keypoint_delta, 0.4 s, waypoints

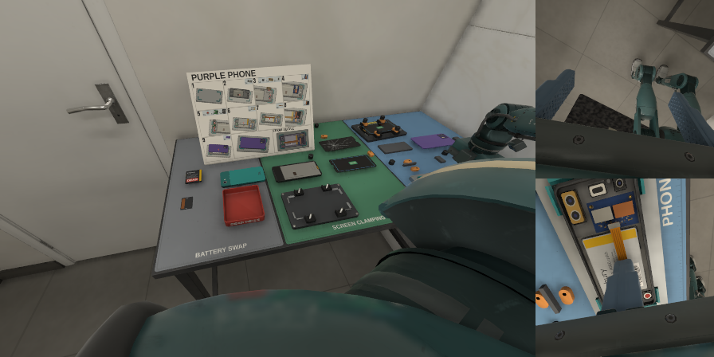R 573 445 439, 0 100 -1, 22 -1 -98, 0. L -449 208 24, 0 100 0, 85 0 53, 110. Base. Head -32 45. Camera 481, 0 71 71, 100 0 0

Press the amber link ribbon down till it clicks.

R500506500499500504501500496 L500500499 B500500500 E501500
